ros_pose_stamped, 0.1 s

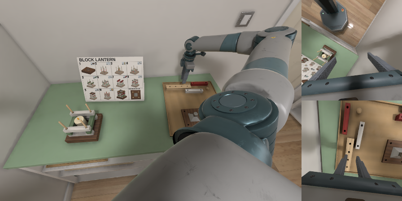R 414 -709 888, 0 0 -100, -72 69 0, 35. L 562 289 1241, 0 0 -100, 0 100 0, 128. Base. Head -46 50. Camera 108 -57 1484, 44 -46 -77, -72 -70 0
right_pose: {position: {x: 0.4139, y: -0.7088, z: 0.8883}, orientation: {x: -0.394, y: 0.919, z: 0.002, w: 0.000}}
right_gripper: {position: 0.0348}
left_pose: {position: {x: 0.5616, y: 0.2888, z: 1.2411}, orientation: {x: 0.000, y: -1.000, z: 0.000, w: 0.001}}
left_gripper: {position: 0.1280}
base: {forward: 0.0000, left: 0.0000, turn_left: 0.000}
head: {pan: -0.802, tilt: 0.879}

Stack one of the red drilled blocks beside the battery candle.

right_pose: {position: {x: 0.3840, y: -0.7771, z: 0.8688}, orientation: {x: -0.390, y: 0.921, z: -0.003, w: -0.003}}
left_pose: {position: {x: 0.5617, y: 0.2890, z: 1.2410}, orientation: {x: 0.000, y: -1.000, z: 0.000, w: 0.000}}
head: {pan: -0.801, tilt: 0.879}
